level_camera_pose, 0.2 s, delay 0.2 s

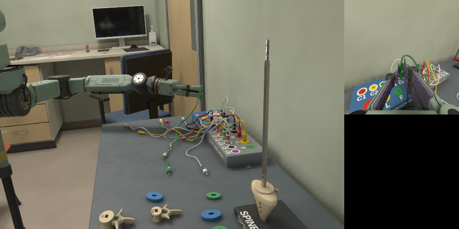R 82 297 1233, 93 11 -35, -34 -8 -94, 11. Base. Camera 1221, -2 30 95, 100 6 0
R520574558593511465466492406011 B500500500

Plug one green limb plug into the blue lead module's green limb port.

R525583555599501490490487401000
